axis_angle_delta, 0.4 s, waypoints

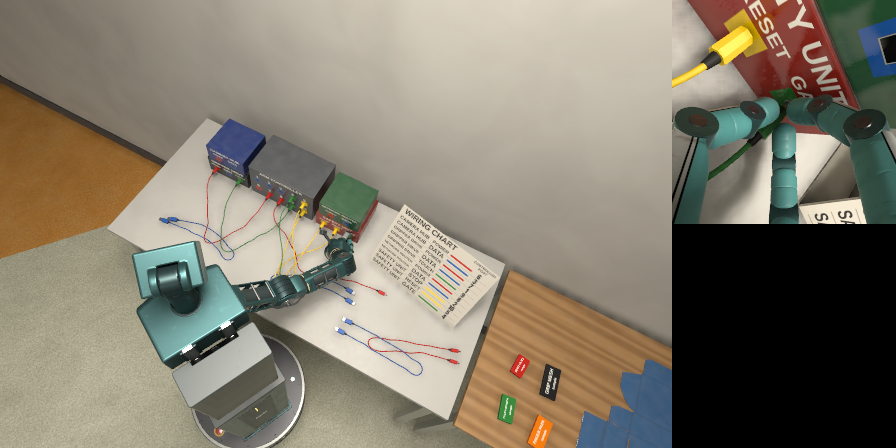R 174 -623 850, 38 -72 -58, -63 -66 41, 9, tips 0 -13 152, 10 6 152, -12 7 152. Base. Camera -364 -35 2449, 34 -33 -88, -58 -81 8

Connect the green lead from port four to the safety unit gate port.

position: -1.1 2.5 0.3; rotation: -0.89 -0.44 -0.06 14.9; gripper: 2.2; thumb: 0.0 -0.6 0.0; index: 0.7 0.4 0.0; middle: -0.4 0.3 0.0
base: 0.0 0.0 0.0
